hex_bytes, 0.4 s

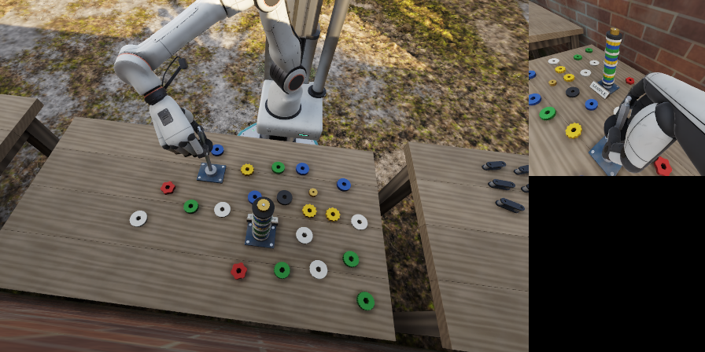R -167 672 489, 40 91 12, 30 -1 -95, 8, tips 27 45 152, 26 87 153, 9 62 100, -14 58 89, -30 56 81. Base. Camera 853, 3 87 49, 100 -4 0

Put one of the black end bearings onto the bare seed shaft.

6E47F9A4C800800800E5C8008008008008008008007FF8117FF7F380D7F980180E800800800
